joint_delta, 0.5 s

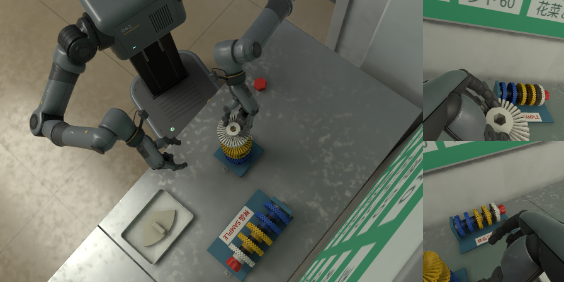R joints 18 58 1 123 -120 71 -103, 535 -153 233, 22 67 -71, 92 -39 -9, 37, tips 17 9 124, 27 82 125, 6 44 74, -13 40 66. L joints 60 60 -36 113 -124 73 -76, 579 33 279, 25 -66 -71, -89 -44 9, 24, tips 18 -17 123, 26 -70 125, 6 -45 63, -14 -43 56. Torso joints 580. Base. Camera 978 -137 1534, -31 7 -95, 55 82 -12

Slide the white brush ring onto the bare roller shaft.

R500500500500500500500501t500500500i500500500m500500500r500501499 L494495488507474503526485t502492499i499508498m500500500r500500500 B500500500
